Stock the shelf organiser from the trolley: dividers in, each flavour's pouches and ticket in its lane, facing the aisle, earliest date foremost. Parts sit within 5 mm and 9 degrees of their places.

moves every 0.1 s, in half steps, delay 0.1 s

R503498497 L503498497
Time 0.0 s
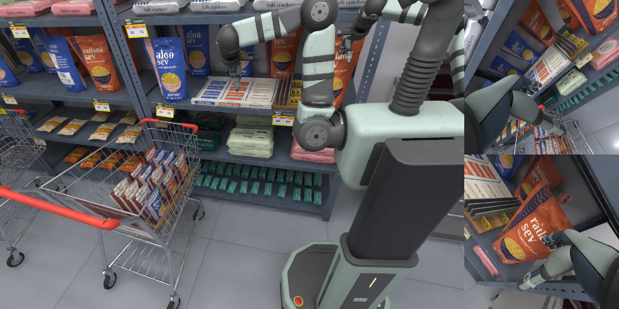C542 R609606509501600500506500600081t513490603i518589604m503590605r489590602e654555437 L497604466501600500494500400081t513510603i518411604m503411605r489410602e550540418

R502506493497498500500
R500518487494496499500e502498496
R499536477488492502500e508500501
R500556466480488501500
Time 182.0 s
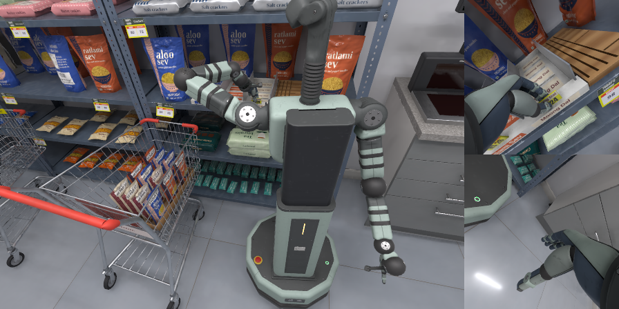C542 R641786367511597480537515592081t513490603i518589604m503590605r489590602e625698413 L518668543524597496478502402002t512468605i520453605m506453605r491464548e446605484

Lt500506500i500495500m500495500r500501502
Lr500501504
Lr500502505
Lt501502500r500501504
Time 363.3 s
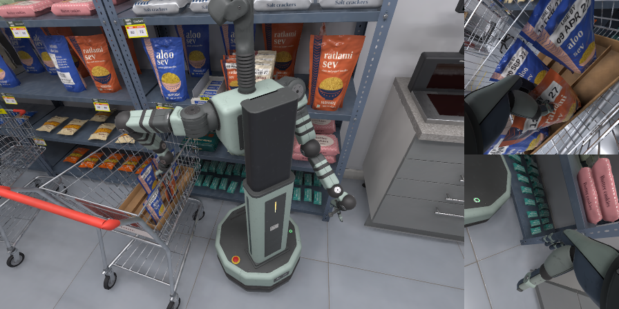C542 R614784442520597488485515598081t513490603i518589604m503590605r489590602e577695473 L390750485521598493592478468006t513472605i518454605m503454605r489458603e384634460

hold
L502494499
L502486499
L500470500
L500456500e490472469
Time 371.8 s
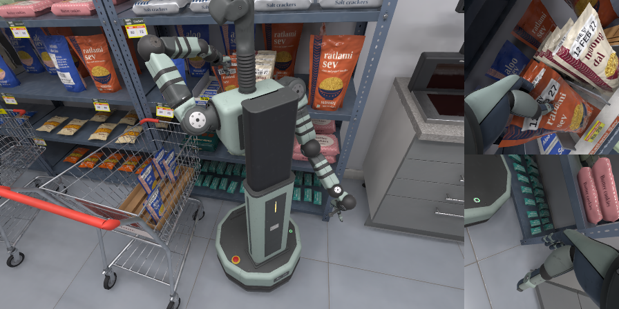C542 R614784442520597488485515598081t513490603i518589604m503590605r489590602e577695473 L484635559512597523456526414005t513471605i517454606m503454605r490459603e422572478

L499514498500504500500
L501512502
L503510503
L505508509
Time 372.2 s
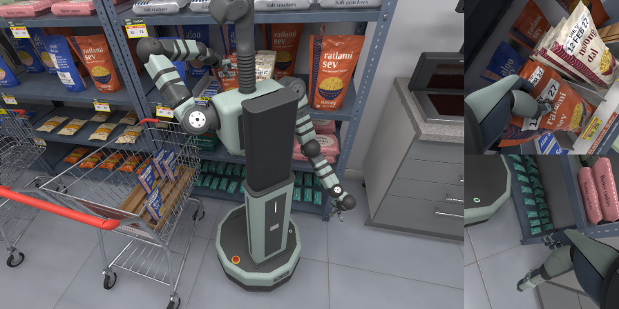C542 R614784442520597488485515598081t513490603i518589604m503590605r489590602e577695473 L484638559512597523453526415005t514471605i517454606m503454605r490459603e421573480

L507504512
L510502515
L511502517
L508502516r500501499
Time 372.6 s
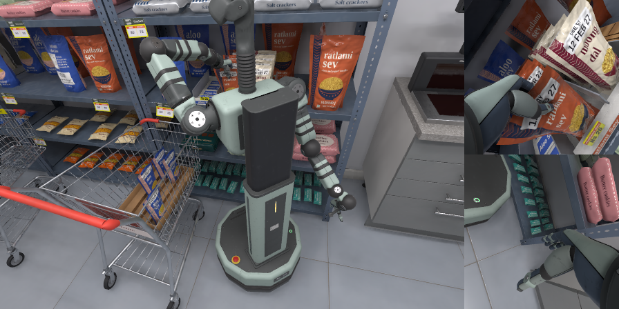C542 R614784442520597488485515598081t513490603i518589604m503590605r489590602e577695473 L485639562512597523453526415005t514471605i517454606m503454605r490460603e423574482

L506502513502500499500
L505500509
L504500505e499506508
L501498502
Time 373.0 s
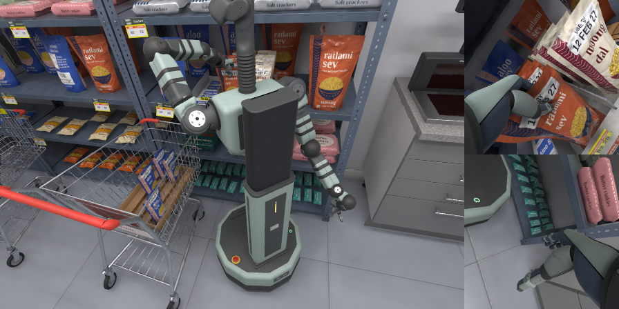C542 R614784442520597488485515598081t513490603i518589604m503590605r489590602e577695473 L487639565512597523453526415004t514471605i517454606m503454605r490460602e425575485

hold
hold
L500498497
hold
hold
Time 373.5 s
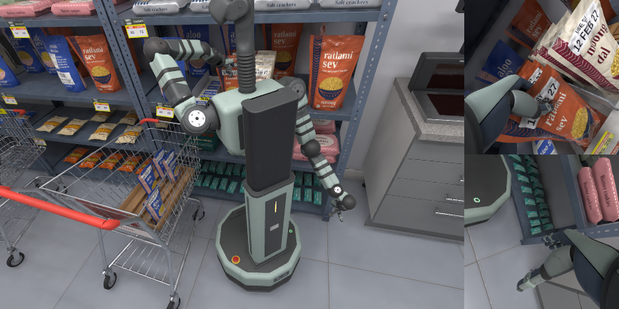C542 R614784442520597488485515598081t513490603i518589604m503590605r489590602e577695473 L487639565512597523453526415004t514471605i517454606m503454605r490460602e425575485

hold
Lt499498500i500501500m500499500r500499500
Lt499503500i500495500m500494500r499492501
Lt499508500i500489500m500489500r500486500
Lt499509499i500488499m500488500r500484500
Lt500509499i500490499
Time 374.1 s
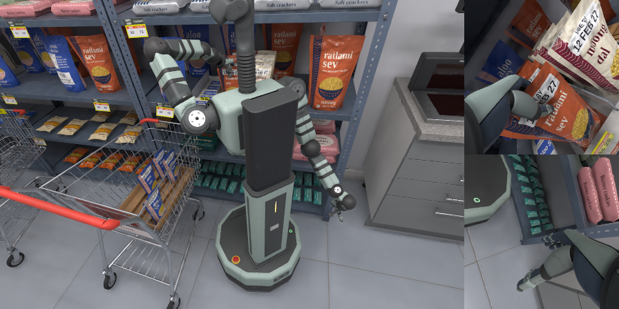C542 R614784442520597488485515598081t513490603i518589604m503590605r489590602e577695473 L487639565512596523453526415019t512477605i517445606m503445606r489448603e425575485

Lt500504500r500492500
Li500498500
hold
L499496498500498500500t500502500i500498500m500498500r500497500
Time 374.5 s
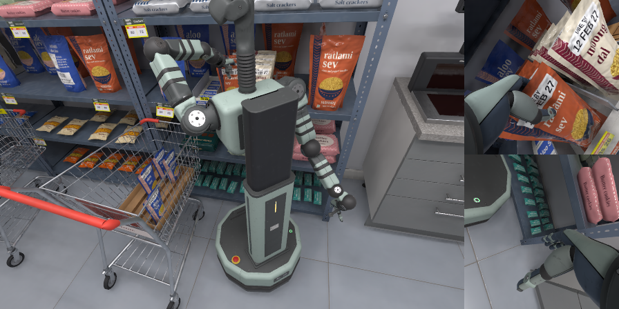C542 R614784442520597488485515598081t513490603i518589604m503590605r489590602e577695473 L487639565512596523453526416028t512481605i517440605m503440606r489440603e425575485

L499488498502496499500t500505500i500495500m500495500r500495500
L499476496506492498500
L501464494512486495500
L501454494513480494500
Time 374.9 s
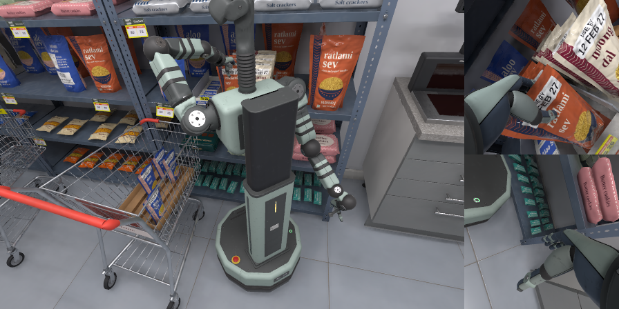C542 R614784442520597488485515598081t513490603i518589604m503590605r489590602e577695473 L487635565513595528459531414037t512485605i517436605m503436606r489436603e425573483

L499448496515478493500
L497446490516478494500
L492448475516482494500
L487450462516488494500
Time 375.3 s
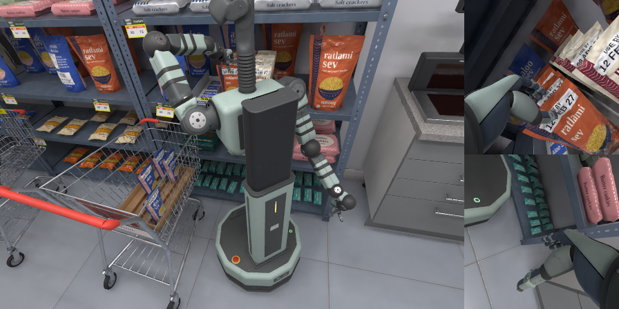C542 R615784442520597488485515598081t513490603i518589604m503590605r489590602e577695473 L487624563512591540474542413038t512486605i517435605m503436606r489435603e428567476

L482456450516492494500
L482468453515496496500
L486480465509500498500
L491490479504500499500
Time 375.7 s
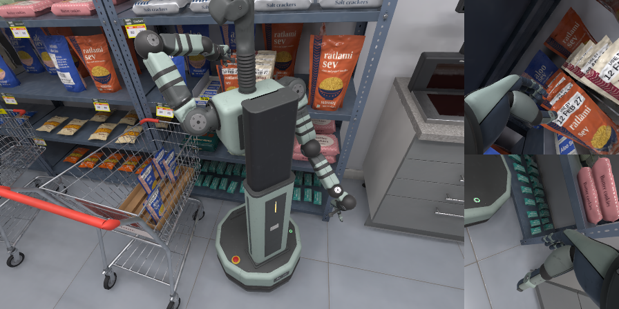C542 R614784442520597488485515598081t513490603i518589604m503590605r489590602e577695473 L484616555513586550479551417038t512486605i517435605m503436606r489435603e425565466

L495496491
hold
hold
hold
hold
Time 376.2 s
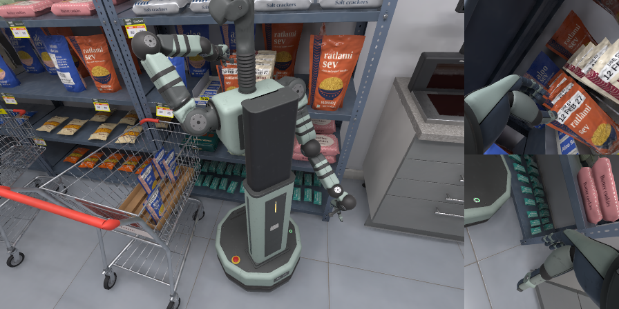C542 R615784442520597488485515598081t513490603i518589604m503590605r489590602e577695473 L483616554513585550479552417038t512486605i517435605m503436606r489435603e424564464

L500506500
L501512502
L503518500
L503522500e498508517
L503522500
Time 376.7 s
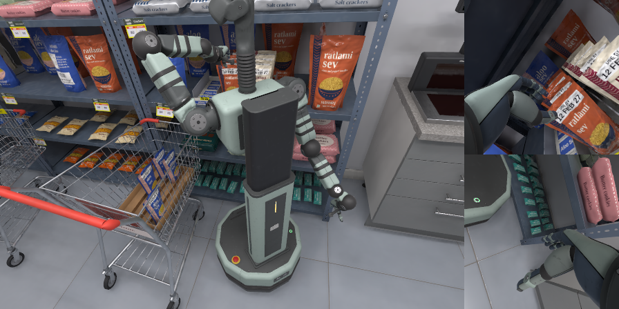C542 R614784442520597488485515598081t513490603i518589604m503590605r489590602e577695473 L484619554513585550479552417038t512486605i517435605m503436606r489435603e424565467

L500516500
L500508500
hold
hold
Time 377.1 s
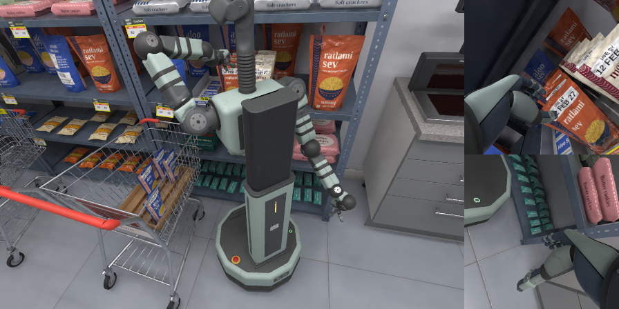C542 R614784442520597488485515598081t513490603i518589604m503590605r489590602e577696473 L484622554513586550479552417038t512486605i517435605m503436606r489435603e424566469

hold
R500496500 L499494498
R500482500e500484500 L499482498e499484498
R500466500e500466500 L499464498e500466500
R499452498e500458503 L499452498e500456497
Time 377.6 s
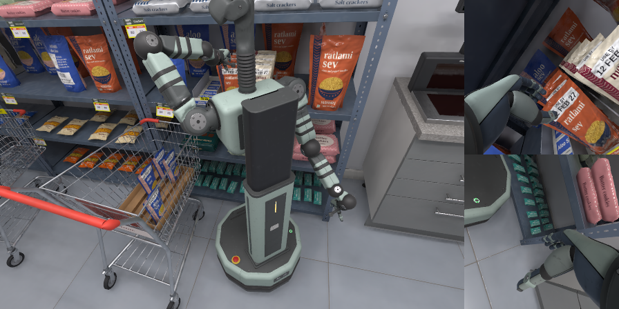C542 R615782442520597488485515598081t513490603i518589604m503590605r489590602e577695473 L484620554513586550479552417038t512486605i517435605m503436606r489435603e424565468

R499448498e499460508 L499448498e499456496
R499454498e499460506 L499454498e500458497
R498458501e501458502 L499458498e500458500
R500460500e500458497 L499462498e501458502
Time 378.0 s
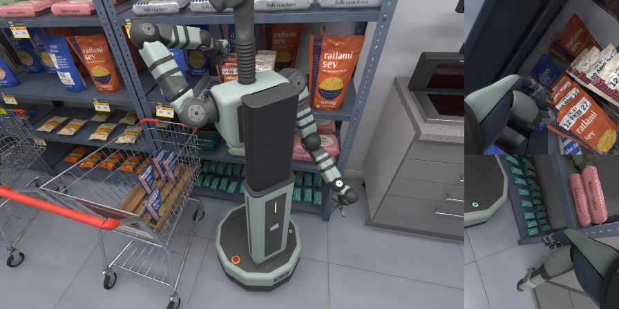C542 R614771442520597488485515598081t513490603i518589604m503590605r489590602e577684474 L484608554513585550479552417038t512486605i517435605m503436606r489435603e424553468

R500466500e501456492 L499466498e499460506
Re500468487 L499482498e499474506
hold
hold
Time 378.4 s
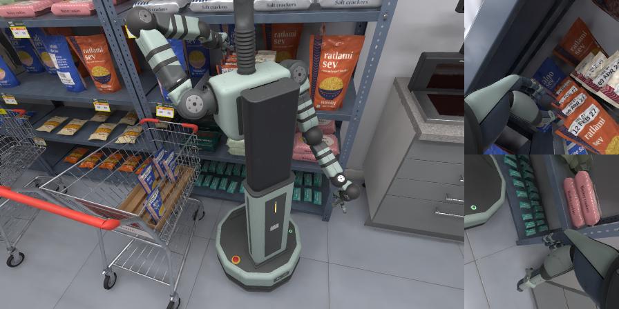C542 R614766442520597488485515598081t513490603i518589604m503590605r489590602e577677472 L484603554513586550479552417038t512486605i517435605m503436606r489435603e424547468

hold
hold
R500498500 L492506496497498500500
L481516495493498501500
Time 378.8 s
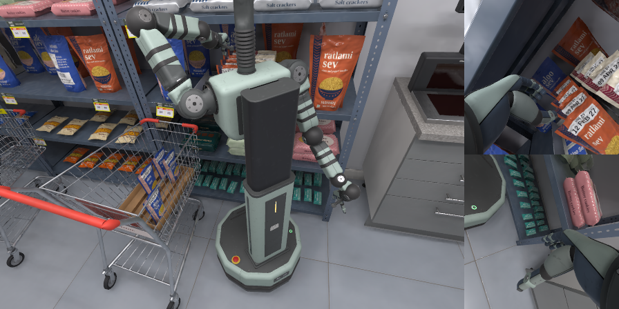C542 R614766442520597488485515598081t513490603i518589604m503590605r489590602e577677473 L484603554513586550479552417038t512486605i517435605m503436606r489435603e424548468

L462532492484496503500
L447546486475492505500
L433558482470490504500
L427566477466488502500
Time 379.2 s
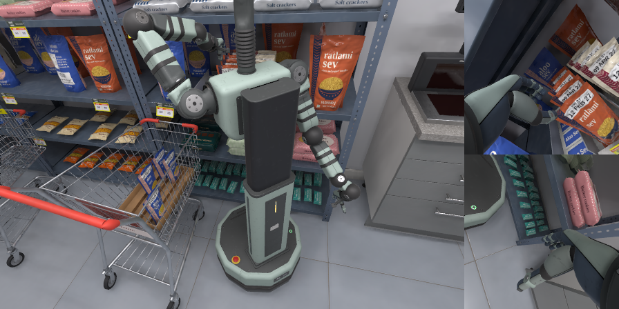C542 R614766442520597488485515598081t513490603i518589604m503590605r489590602e577677473 L475612551509592538482539410038t512486605i517435605m503436606r489435603e419550467

L423570473464486501500
L425568469464486501500
L424570464465486498500
L424568462466484497500
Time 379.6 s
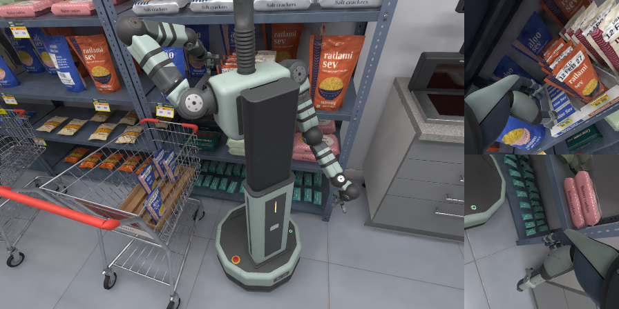C542 R614766442520597488485515598081t513490603i518589604m503590605r489590602e577677473 L459627545507599514491514401038t512486605i517435605m503436606r489435603e412555466

L423568460468480496500e461532493
L421568461471476496500
L421570461475474495500
L423568463478472495500
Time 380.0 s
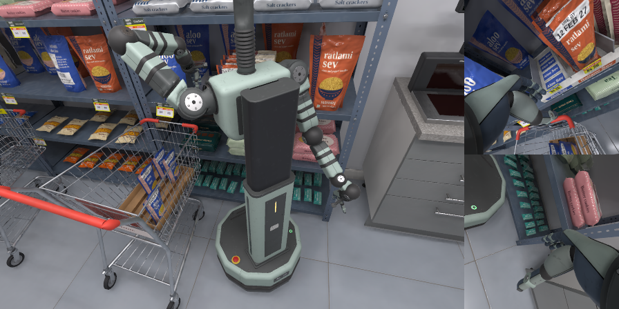C542 R614766442520597488485515598081t513490603i518589604m503590605r489590602e577677473 L443642535510599492506491401038t512486605i517435605m503436606r489435603e404561464

L420568463482468497500
L419566465487466500500
L419566465490464503500
L418566467492464506500
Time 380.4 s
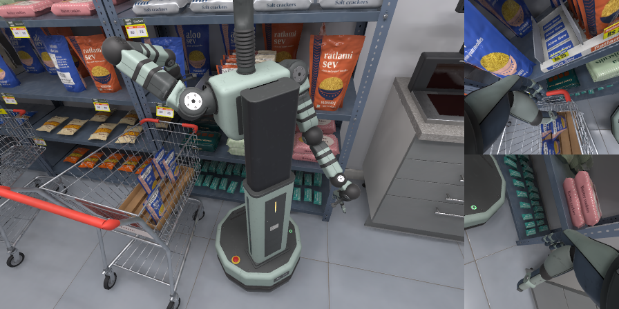C542 R614766442520597488485515598081t513490603i518589604m503590605r489590602e577677473 L426657527516597483529479407038t512486605i517435605m503436606r489435603e397568462

L419566468495464507500e471538493
L418564467498464510500e472540492
L418562467500464513500e476538494
L418562467504464515500
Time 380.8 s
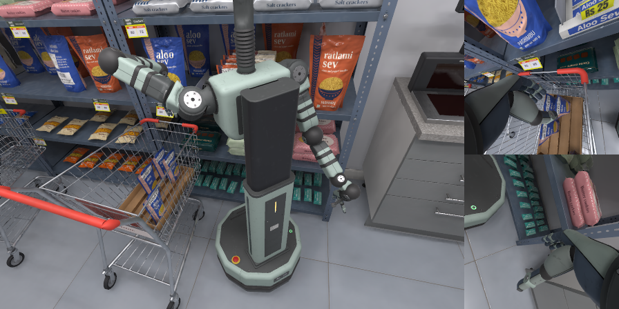C542 R614766442520597488485515598081t513490603i518589604m503590605r489590602e577677473 L409672519515597483554478419038t512486605i517435605m503436606r489435603e392577460

L418562464506466516500
L420564463507468518500
L423564463510468518500
L424566462512468518500
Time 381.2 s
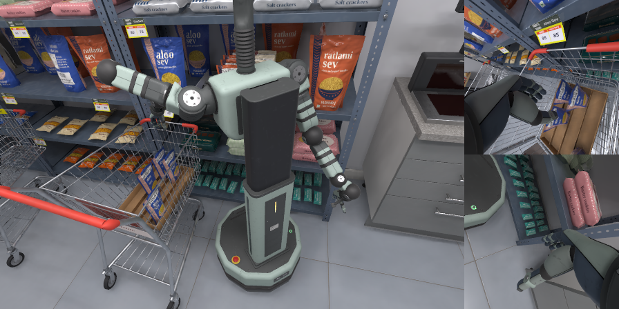C542 R614766442520597488485515598081t513490603i518589604m503590605r489590602e577677473 L391686512506599490575488435038t512486605i517435605m503436606r489435603e387586458

L426568460514470517500
L428570461516472516500
L430570462517474514500
L431572464521476513500
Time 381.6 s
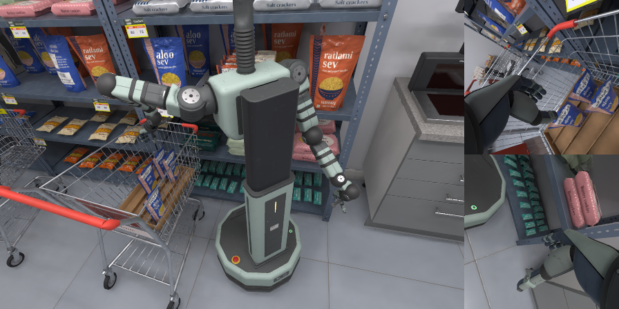C542 R614765442520597488485515598081t513490603i518589604m503590605r489590602e577677473 L374701503495600500588504453038t512486605i517435605m503436606r489435603e384598455

L436570467523482512500
L445566471522486511500
L459558479516492507500
L474550488512496505500e503548516
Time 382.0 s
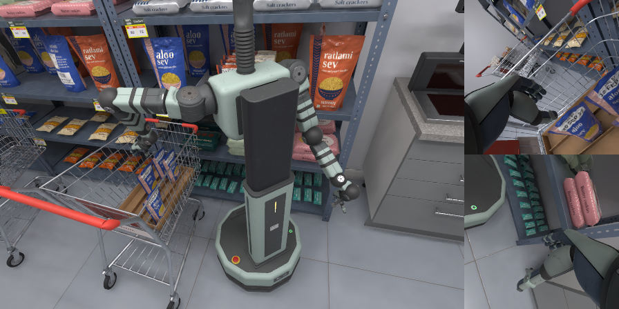C542 R614765442520597488485515598081t513490603i518589604m503590605r489590602e577677473 L361716496486598513593518467038t512486605i517435605m503436606r489435603e383609455

L489538496
L500524500503500500500
L503510503
L503504500
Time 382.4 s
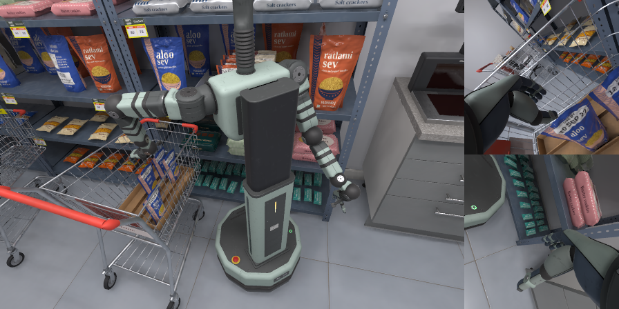C542 R614765442520597488485515598081t513490603i518589604m503590605r489590602e577677473 L358723495484597517593521468038t512486605i517435605m503436606r489435603e383615458

hold
hold
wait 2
L503496500
L504496502
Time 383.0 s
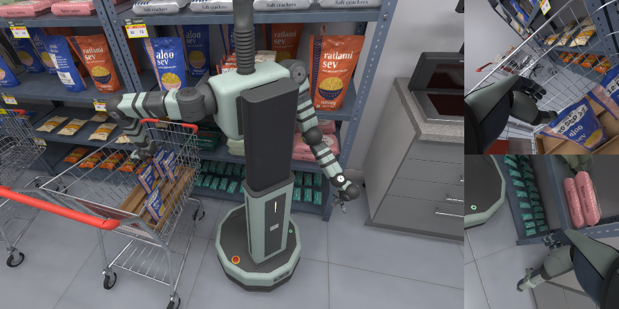C542 R614765442520597488485515598081t513490603i518589604m503590605r489590602e577677473 L358723495484597517593521468038t512486605i517435605m503436606r489435603e383615458

hold
hold
hold
L500508500
L499520498
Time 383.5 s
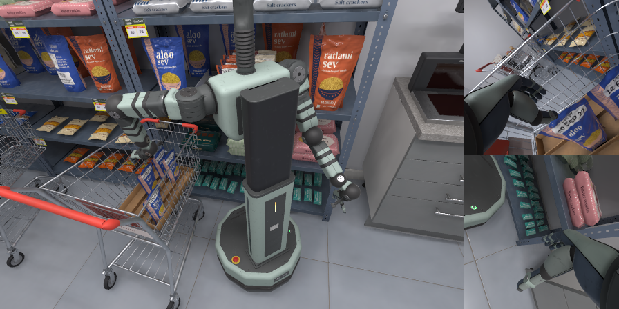C542 R614765442520597488485515598081t513490603i518589604m503590605r489590602e577677473 L358723495484597517593521468038t512486605i517435605m503436606r489435603e383615458

L499536496
L499548496500498500500
L500554497
L500554497
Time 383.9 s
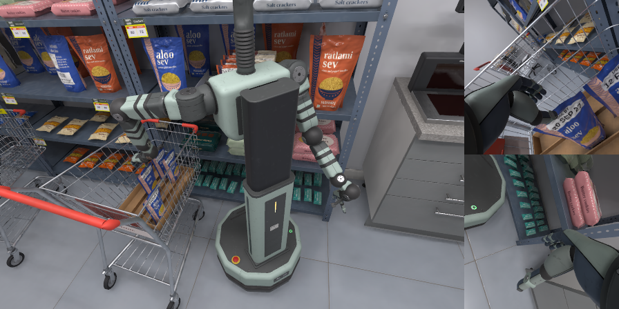C542 R614765442520597488485515598081t513490603i518589604m503590605r489590602e577677473 L357732495484597517593521469038t512486605i517435605m503436606r489435603e385624462

L503554500
L503550500502500499500
L503548500
L503544500
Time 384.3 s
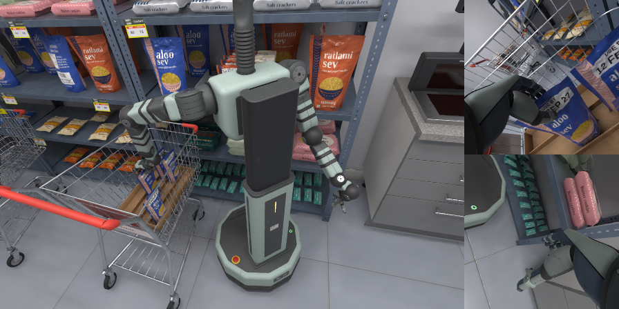C542 R614765442520597488485515598081t513490603i518589604m503590605r489590602e577677473 L357743494484597517593521469038t512486605i517435605m503436606r489435603e389634466

L503534500
L502522499
L502510499
hold
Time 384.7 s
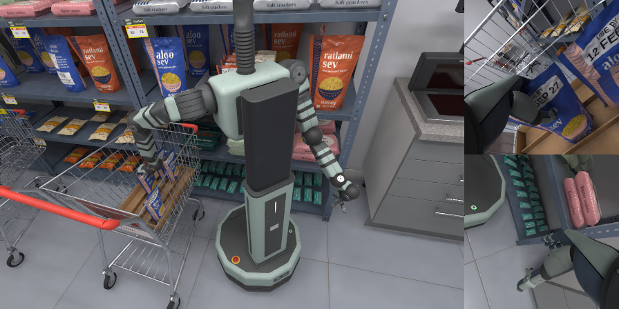C542 R614765442520597488485515598081t513490603i518589604m503590605r489590602e577677473 L357750494484597517593521469038t512486605i517435605m503436606r489435603e392640467

hold
Lt500496500i500502500m500503500r500503500
Lt500493500i500505500m500506500r500506500
hold
Lt500494500i500505500m500506500r500506500
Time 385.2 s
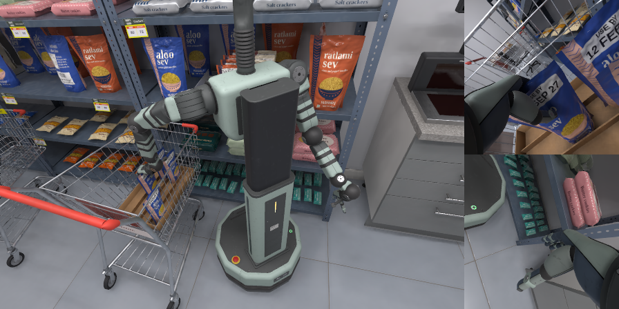C542 R614765442520597488485515598081t513490603i518589604m503590605r489590602e577677473 L357750494484597517593521469030t512482605i517438605m503439606r489439603e392640467

Lt500494500i500505500m500506500r500506500
Li500505500m500506500r500506500
Lt500494500i500506500m500507500r500506499
Lt500493499i500506500m500507499r500507499
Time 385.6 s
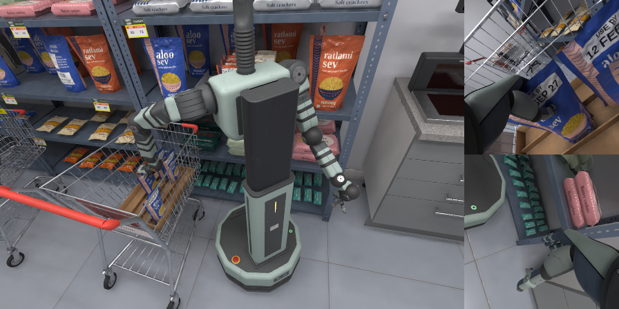C542 R614765442520597488485515598081t513490603i518589604m503590605r489590602e577677473 L357750494484597517593521469021t513477605i517443606m503445606r489446603e392640467

Lt500492499i500506500m500507499r500506500
Lt500492499i500507499
Lt500496499i500503499m501501499r500504500
Lt500495499i500504499m501502499r500506499
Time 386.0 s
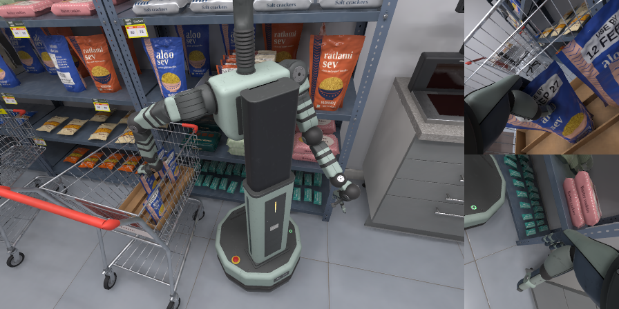C542 R614765442520597488485515598081t513490603i518589604m503590605r489590602e577677473 L357750494484597517593521469010t513473605i517449606m503452606r489451603e392640467

hold
Lm500502500
hold
Lt500496499
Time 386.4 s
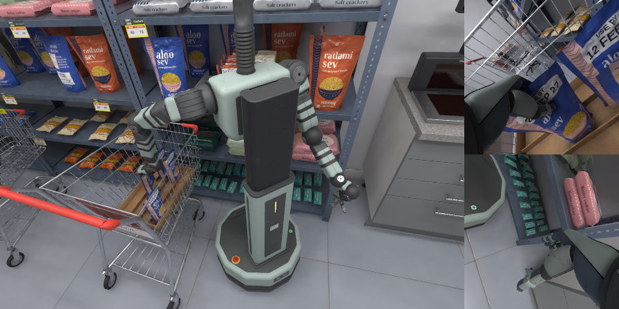C542 R614765442520597488485515598081t513490603i518589604m503590605r489590602e577677473 L357750494484597517593521469007t513471605i517450605m504453605r489456602e392640467

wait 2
L500494500t500496499m500501500r501502500
L500486500
L500470500
L500454500t500496499
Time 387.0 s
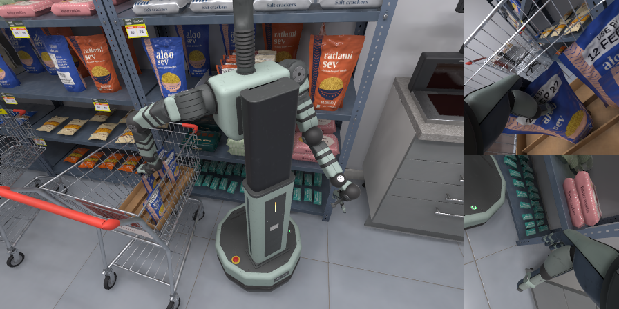C542 R614765442520597488485515598081t513490603i518589604m503590605r489590602e577677473 L357747494484597517593521469007t513471605i517450605m503453605r490457603e391637466

L499436498i500502500
L499422498e471428475
R502500499 L499410498e472420466
L499404498498500501500t500496499i500503499m500502499e476416458
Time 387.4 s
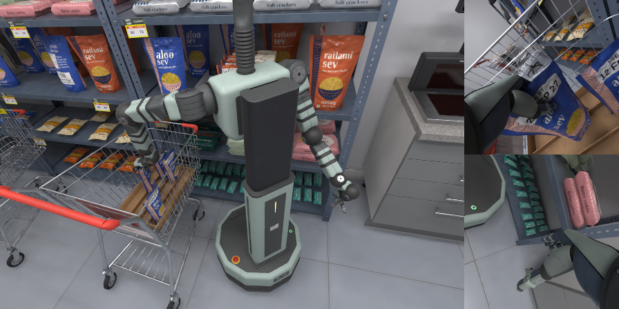C542 R614765442520597488485515598081t513490603i518589604m503590605r489590602e577677473 L357732494484597518593521469006t513471605i518451606m503453605r490457603e385622461

L497402497497500500500e480416444
L497396497497500497500
L497394497496500493500
L496394498497500490500
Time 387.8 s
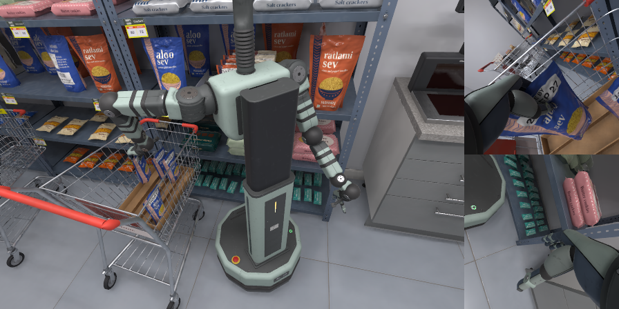C542 R614765442520597488485515598081t513490603i518589604m503590605r489590602e577677473 L357711494487598515593517469005t513471605i518452605m503454605r490457602e382604447

L496402498497500490500
L497412500496500493500
L497432500498500494500
L500454500
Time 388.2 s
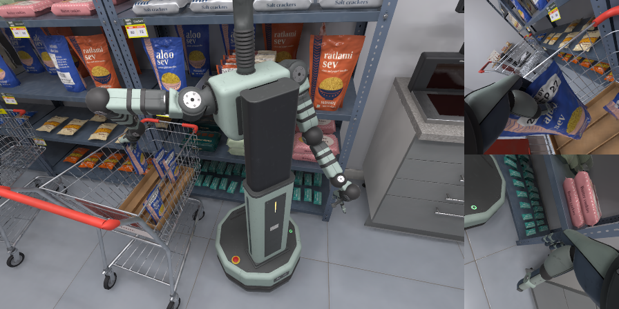C542 R614765442520597488485515598081t513490603i518589604m503590605r489590602e577677473 L357694494495599514594510468005t513470605i518452605m503454605r490457602e384594434

L500476500499500498500
hold
hold
hold
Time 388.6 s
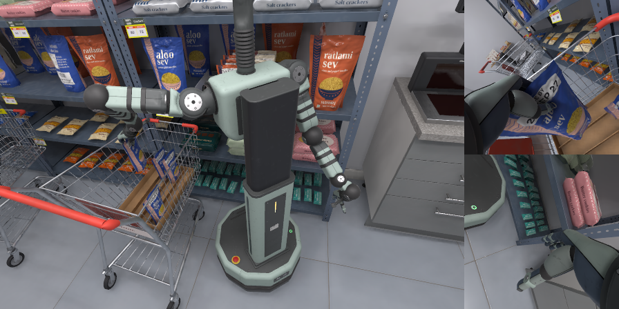C542 R614765442520597488485515598081t513490603i518589604m503590605r489590602e577677473 L357691494496599513594508468005t513470605i518452605m503454605r490457602e385592433

hold
L501498502
hold
L504494505500502500500
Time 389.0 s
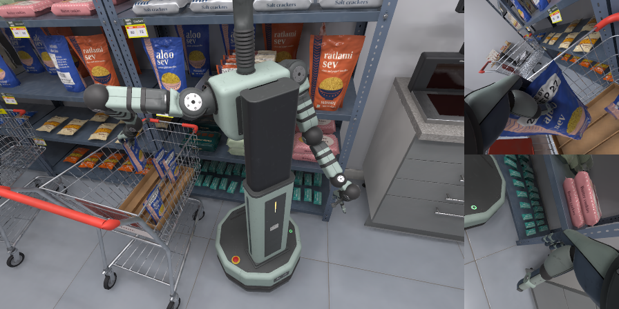C542 R614765442520597488485515598081t513490603i518589604m503590605r489590602e577677473 L357691494496599513594509468005t513470605i518452605m503454605r490457602e385592433

L510490510501504502500
L518482516501508502500
L526474525501514504500
L536462538501520504500
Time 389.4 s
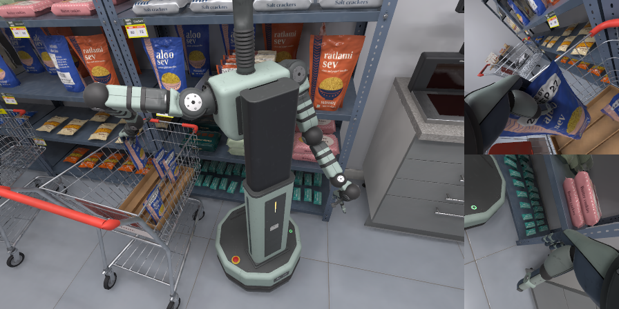C542 R614765442520597488485515598081t513490603i518589604m503590605r489590602e577677473 L360688497495599514592510462005t513470605i518452605m503454605r490457602e385590434

L545452548502526506500
L555446553504530505500
L561440558504534505500e510470510
L565438560505536506500e510470510
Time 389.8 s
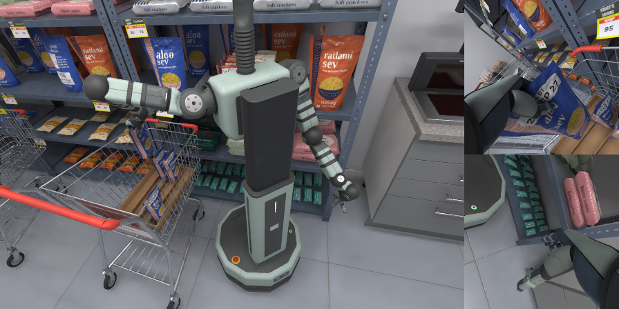C542 R614765442520597488485515598081t513490603i518589604m503590605r489590602e577677473 L371677509495598518581514444005t513470605i518452605m503454605r490457602e387583436

L570436559505536506500e513468513
L571436558505536506500e513468513
L573436557505536506500e514468514
L573436554507536505500e516470513
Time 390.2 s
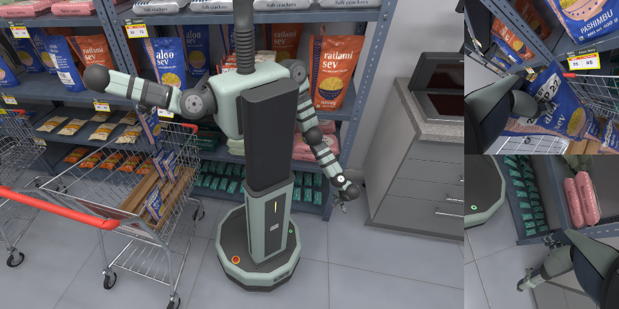C542 R614765442520597488485515598081t513490603i518589604m503590605r489590602e577677472 L385663522496597523563521425005t513470605i518452605m503454605r490457602e390576439

L575438550507536505500e516472513
L576438548507536505500
L576440548507536502500
L579440546507538502500
